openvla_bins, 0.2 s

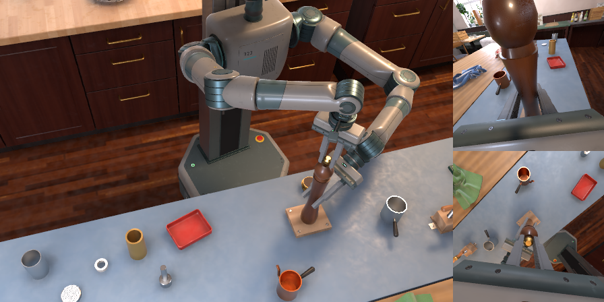R 294 27 1359, -3 62 79, -83 -45 32, 24. L 270 156 1503, -74 68 3, -58 -65 50, 39. Base. Camera 1426, 3 -62 -79

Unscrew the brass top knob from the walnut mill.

128 128 128 130 76 61 27 128 128 128 128 128 128 56 128 128 128
